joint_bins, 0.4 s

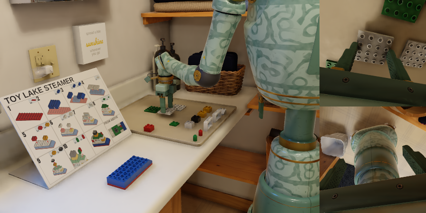R joints -1 2 -43 96 37 -114 80, 251 -35 14, 0 0 -100, 0 -100 0, 110. L joints 10 10 22 83 45 -117 70, 371 418 42, 1 0 -100, 81 -59 1, 56. Torso joints 528. Base. Camera -943 589 522, 94 -10 -34, -12 -99 -5

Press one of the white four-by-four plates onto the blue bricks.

128 128 128 128 128 128 128 255 96 116 169 177 145 97 161 108 128 128 128 128
